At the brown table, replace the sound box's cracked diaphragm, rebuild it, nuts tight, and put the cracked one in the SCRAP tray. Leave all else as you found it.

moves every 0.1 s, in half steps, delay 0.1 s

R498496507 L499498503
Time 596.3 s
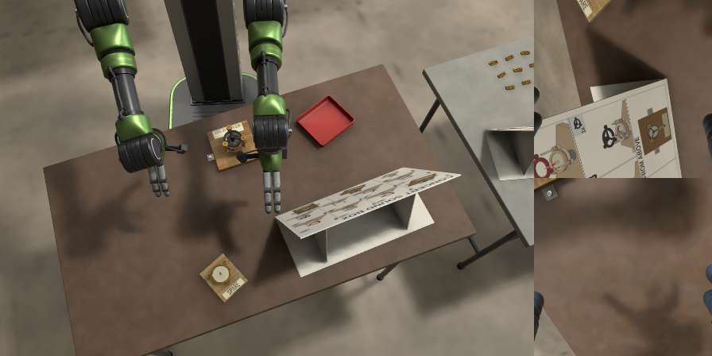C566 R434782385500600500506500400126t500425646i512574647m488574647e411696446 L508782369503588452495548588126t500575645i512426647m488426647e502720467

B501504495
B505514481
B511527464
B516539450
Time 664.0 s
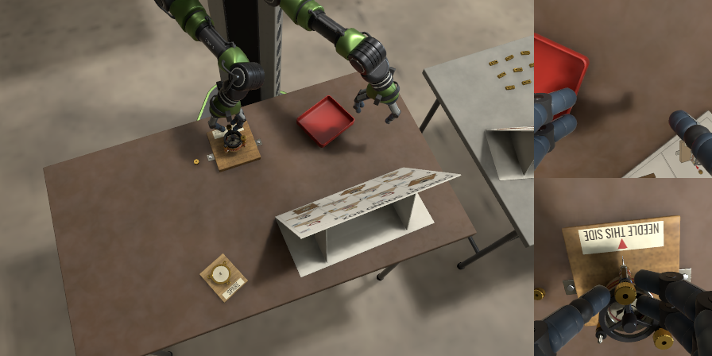C566 R474808432500600500594500534020t500481646i512517646m488517646e436740503 L585798438500600500587500451075t500547645i512455647m488455647e511743511

Rt500505500i500496500m500495500
Rt500505500i500496500m500495500
Rt500505500i500496500m500495500
Rt500500499i500496500m500495500
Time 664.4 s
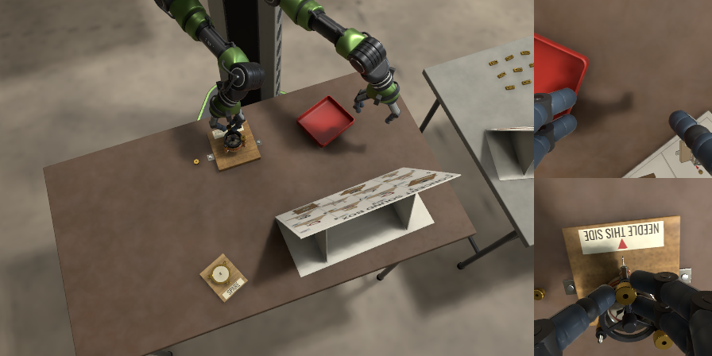C566 R474808431500600500594500534010t500486646i512514646m488513647e436740503 L585798438500600500587500451075t500547645i512455647m488455647e511743511

Rt500502499i500499500m500499499
Rt500506497i500498498m500497498
Rt500510497i500496498m500495498
Rm500494498
R499498503t500508497
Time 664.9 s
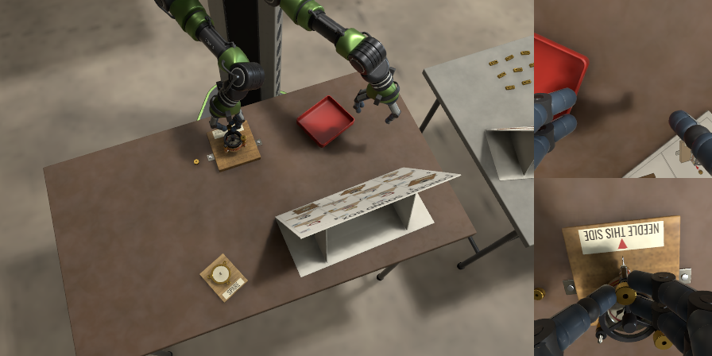C566 R474808431500600500594500534008t500487645i512512646m488511646e436740503 L585798438500600500587500451075t500547645i512455647m488455647e511743511

R499498503500486500500i500495498
R499498503500472500500
R499498503500462500500
R499498503500460500500
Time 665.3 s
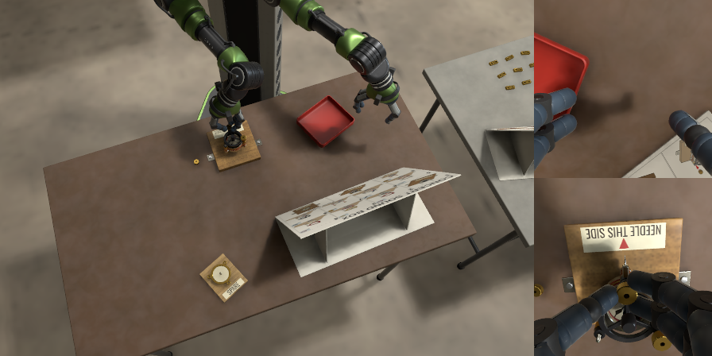C566 R474808431500600500590500543006t500488645i512512646m488511647e435740505 L585798438500600500587500451075t500547645i512455647m488455647e511743511

R499498503499458498500
R499498503497458499500
R500496500497458499500
R501496502498458501500
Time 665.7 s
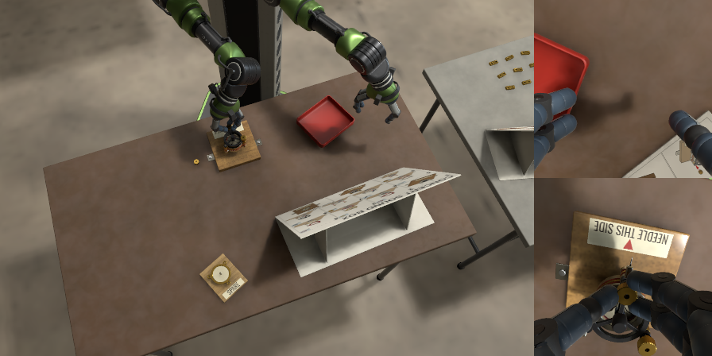C566 R474808431501600500578499562006t500488645i512512646m488511646e432741508 L585798439500600500587500451075t500547645i512455647m488455647e511743511

R501496502500458500500
R499496503500460500500
R499496503500472500500
R499494503
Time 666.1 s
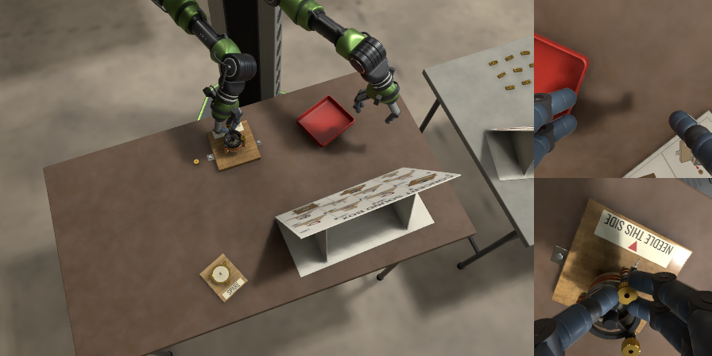C566 R474808431500600500560500580006t500488645i512513646m488509646e430742511 L585798438500600500587500451075t500547645i512455647m488455647e511743511

R499490504
R497488505
R497488503t500505498m500497498
R496486501t500504499i500496499m500497499
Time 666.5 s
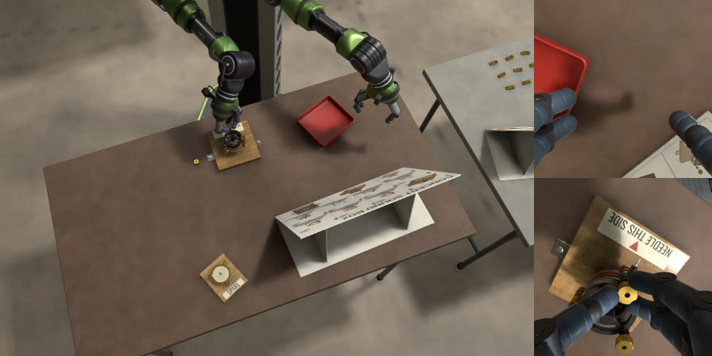C566 R474806431500600500555500584006t500489645i512513646m488510646e429743512 L585798439500600500587500451075t500547645i512455647m488455647e511742511

R498482501
R499480503
R499484503
hold
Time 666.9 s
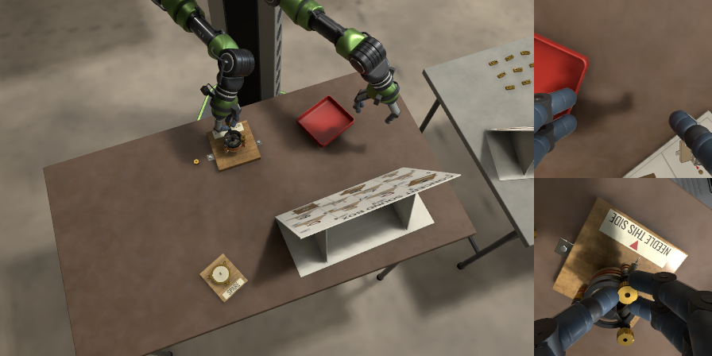C566 R474803431500600500555500584006t500488645i512513646m488511647e429743512 L585798438500600500587500451075t500547645i512455647m488455647e511743511

hold
hold
R491500499
R480500496500502500500
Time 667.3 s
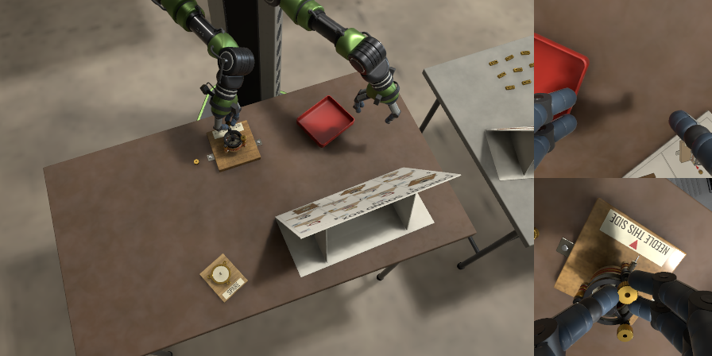C566 R474803431500600500555500584006t500488645i512513646m488511647e428743512 L585798439500600500587500451075t500547645i512455647m488455647e511743511

R463500491500506500500
R448498487500508500500
R429498481497512499500
R414498475497514499500
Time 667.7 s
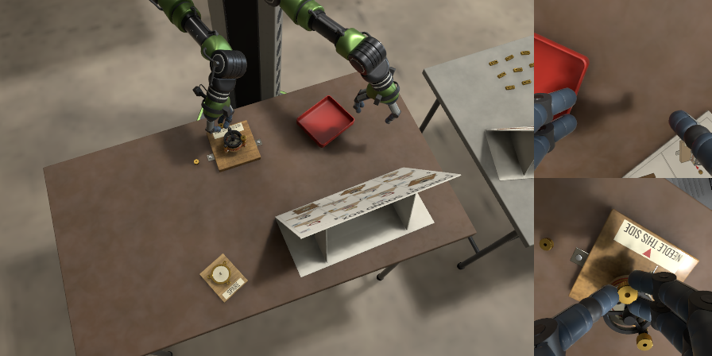C566 R467803429500600501558500582006t500488645i512513646m488511647e427743513 L585798438500600500587500451075t500547645i512455647m488455647e511743511

R406500473500514500500
R404502474500514500500
R417514476500514500500i500495498m500496498
R435530481498514501500
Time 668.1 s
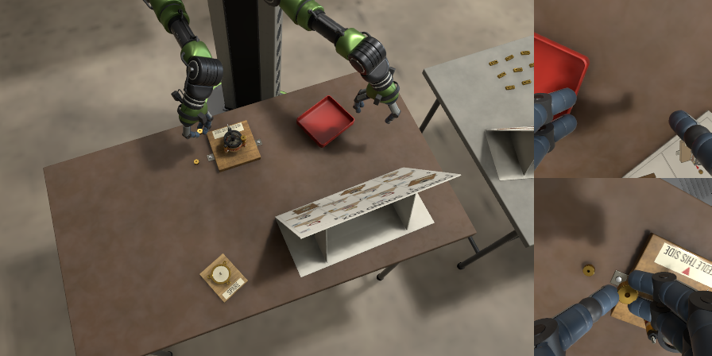C566 R449803423501600500566499575006t500488645i512513646m488511646e423743514 L585798439500600500587500451075t500547645i512455647m488455647e511743511

R459554490499514503500i500494498
R480574496499514503500t500504499i500495499m500497499
R492582501498514501500
R498580501500514500500t500505498i500495498
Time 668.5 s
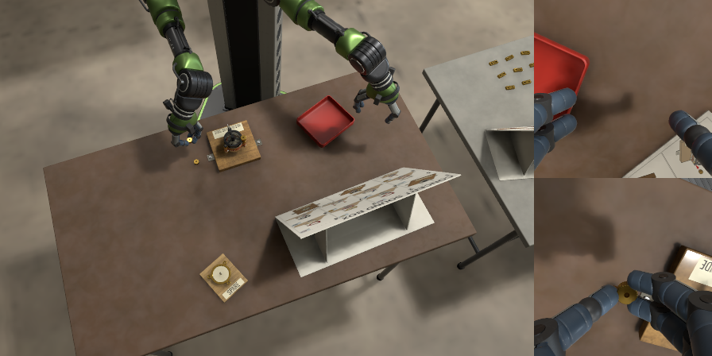C566 R444813421500600500571500570006t500488646i512512646m488510646e423743513 L585798439500600500587500451075t500547645i512455647m488455647e511743511

R499568503500512500500m500496498
R499554503t500506497i500494497m500495498
R499538504498504501500
R499524503t500504498i500496498m500497499
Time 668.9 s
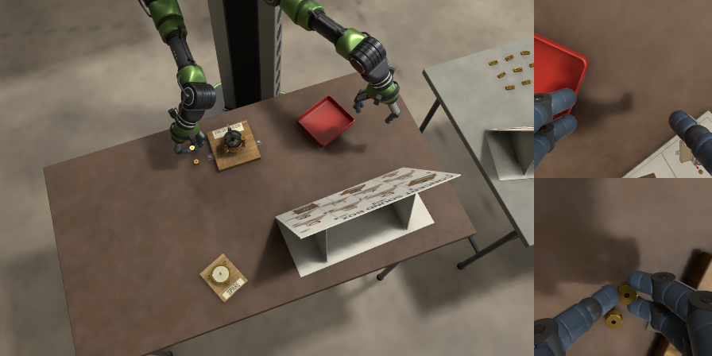C566 R443826421500600500576499565006t500488645i512512646m488510646e424742509 L585798438500600500587500451075t500547645i512455647m488455647e511743511

R501516502t500504499
R501512502
R499508503t500504499
hold
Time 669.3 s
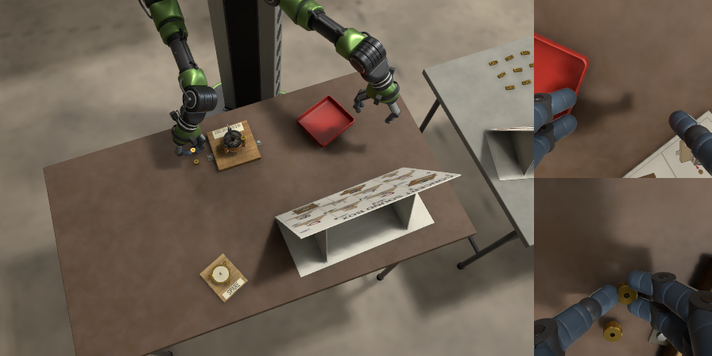C566 R444829421500600500576500565006t500488645i512512646m488510646e425742507 L585798439500600500587500451075t500547645i512455647m488455647e511742511

Ri500495499
Rt500505498i500494498m500496498
Rt500506498m500495498
Rt500504498i500495498m500496498
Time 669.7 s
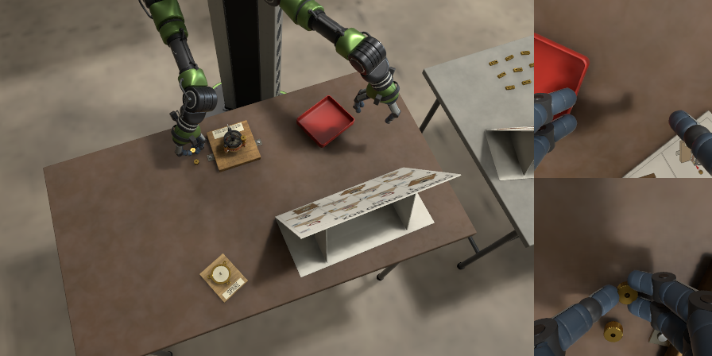C566 R443829421500600499576500565006t500489645i512512646m488510646e425742507 L585798439500600500587500451075t500547645i512455647m488455647e511743511

Rt500501500i500498500m500499500
R499500503t500499500i500501500m500501500
Rt500497500i500503500m500502500
R499500503t500496500i500504500m500504500
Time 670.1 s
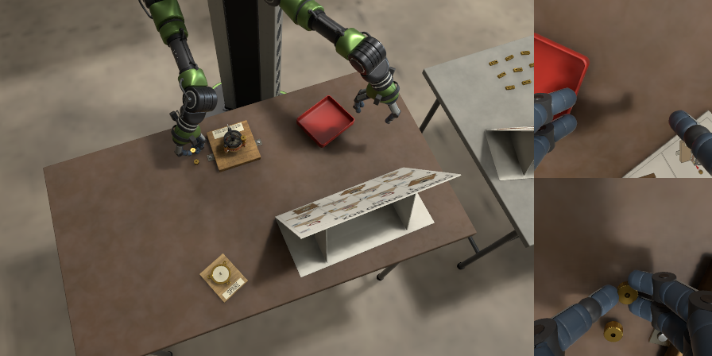C566 R443829421500600500576500565008t500487645i512513646m488512646e425742507 L585798439500600500587500451075t500547645i512455647m488455647e511743511

Rt500495500i500505500m500505500
Rt500489500i500510500m500511500
Rt500489500i500511500m500511500
Rt500490500i500510500m500510500
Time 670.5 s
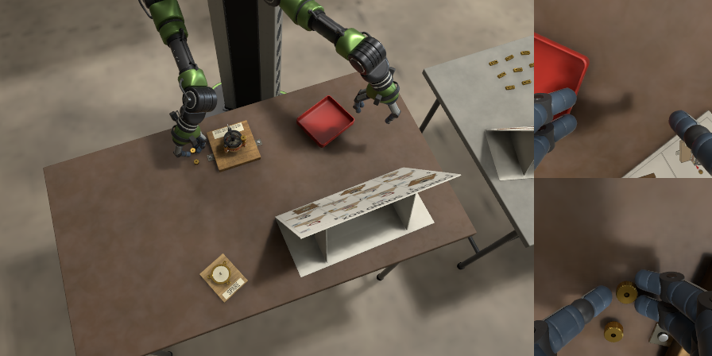C566 R443829421500600500576500565026t500478645i512522646m488520646e425742507 L585798438500600500587500451075t500547645i512455647m488455647e511743511

Rt500494501i500507501m500505501
Rt500500501i500500501m500499500
Rt500506499i500495499m500495499
R499498503t500510498i500492499m500493499
R499490503
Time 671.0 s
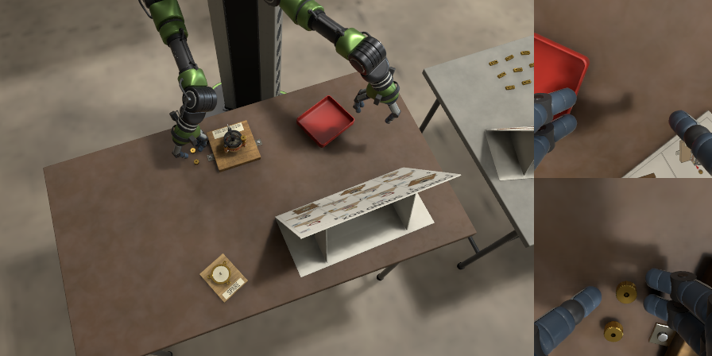C566 R443829421500600500576500565032t500475645i512525646m488523646e425742507 L585798439500600500587500451075t500547645i512455647m488455647e511742511

R501476502500502500500i500495499m500496499
R501454502500506500500t500495502i500502501m500503501
R501434502500508500500
R499414503500512500500
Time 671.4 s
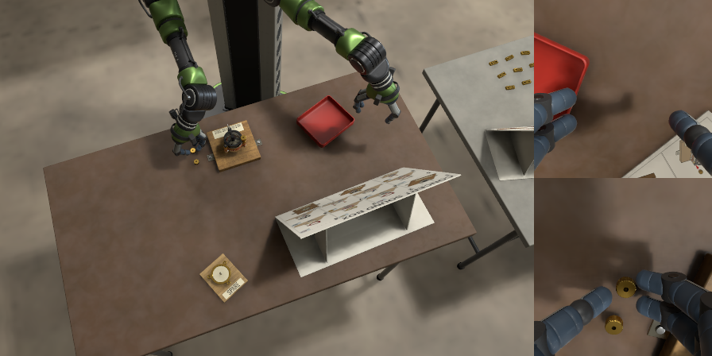C566 R444824421500600500577500563022t500480645i512520646m488519646e424743509 L585798438500600500587500451075t500547645i512455647m488455647e511743511

R501404502500516500500
R509410503502516499500
R526426502502516499500
R549452501502516499500
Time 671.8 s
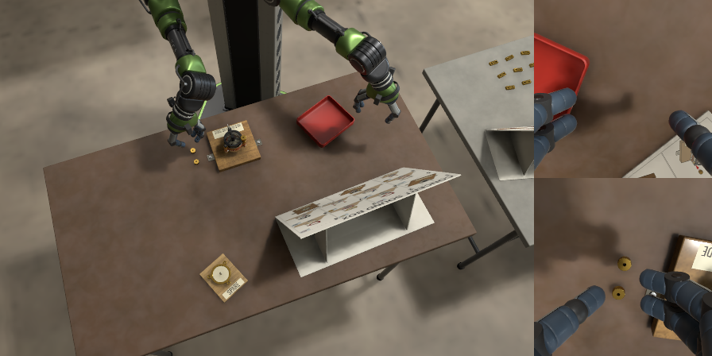C566 R444808422500600500583500556028t500477646i512522646m488521646e424743510 L585798439500600500587500451075t500547645i512455647m488455647e511743511

R572472502500516500500
R594488504500518500500
R609496505500518500500
R617498505500520500500
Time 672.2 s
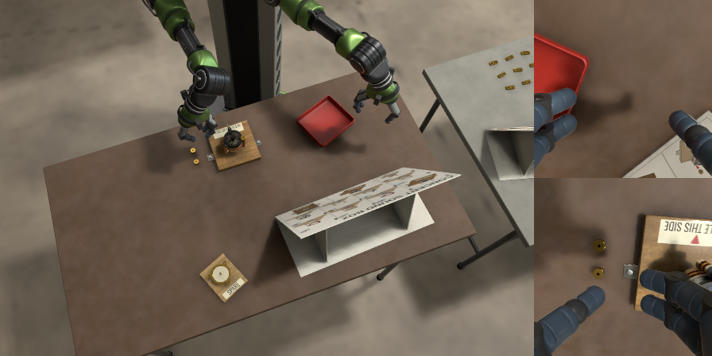C566 R455803422500600500587500548028t500477646i512522646m488521646e429741505 L585798438500600500587500451075t500547645i512455647m488455647e511743511

R614500504500518500500
R602500503502516499500
R585500504501514497500
R562498503499510498500
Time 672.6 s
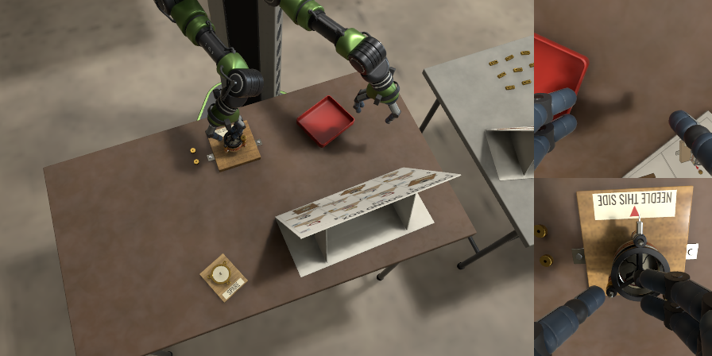C566 R476803422500600500592500538028t500477646i512522646m488521646e440737497 L585798439500600500587500451075t500547645i512455647m488455647e511743511

R541498504499508498500
hold
R507498502
hold
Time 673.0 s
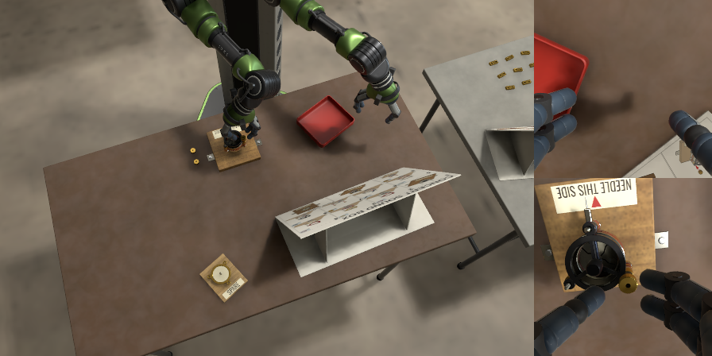C566 R485803422500600500594500533028t500477646i512522646m488521646e446734493 L585798439500600500587500451075t500547645i512455647m488455647e511742511

hold
hold
R499502503t500502499i500499500m500499500
R499504503t500505498i500497499m500497499
R499508503t500501500i500499500m500499500
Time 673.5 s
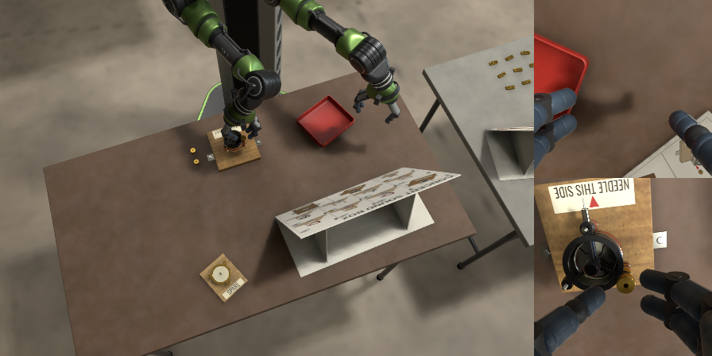C566 R485804422501600500594499533027t500478645i512521646m488521646e446733493 L585798439500600500587500451075t500547645i512455647m488455647e511742511

R499510503t500503499i500498499m500498499
R499512503t500505499i500496499m500496499
R499514503t500501501i500498501m500498501
R499512503t500500501i500500501m500500501
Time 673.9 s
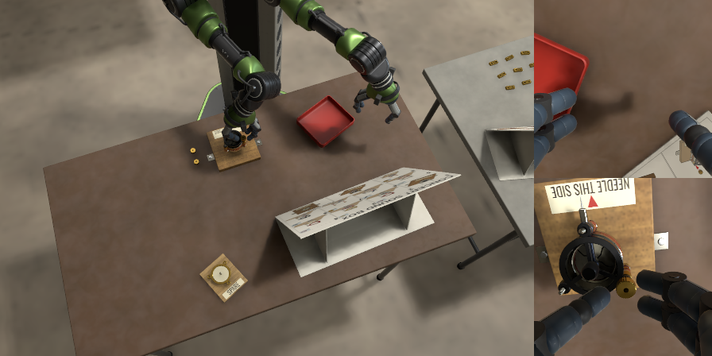C566 R485806422501600500594499533019t500482644i512518645m488518645e446733492 L585798439500600500587500451075t500547645i512455647m488455647e511742511

R499510503i500500501m500501501
R499506503
hold
hold
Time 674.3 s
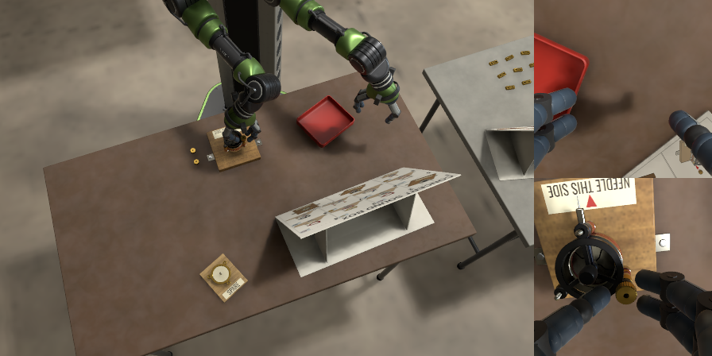C566 R485808422501600500594499533020t500481645i512518647m488518646e446733492 L585798439500600500587500451075t500547645i512455647m488455647e511742511

hold
Rt500504500i500495500m500495500
hold
Rt500504500i500495500m500495500
Rt500504500i500495500m500495500
Rt500504500i500495500m500495500
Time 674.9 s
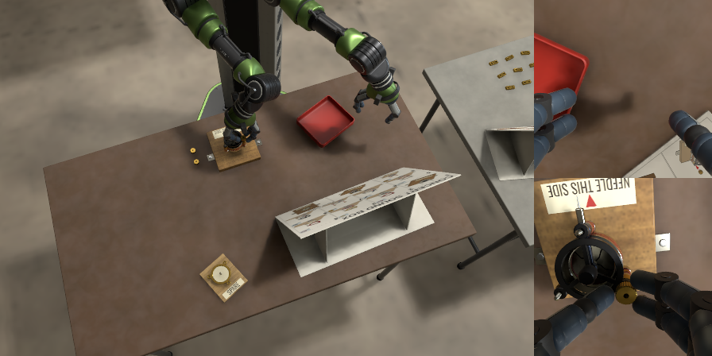C566 R485808422501600500594499533012t500485645i512514647m488514647e446733492 L585798439500600500587500451075t500547645i512455647m488455647e511742511

Rt500502500i500499500m500495500
Ri500498499m500499499
Rt500505498i500495498m500497498
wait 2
R499498503500492500500t500505498i500494498m500496499
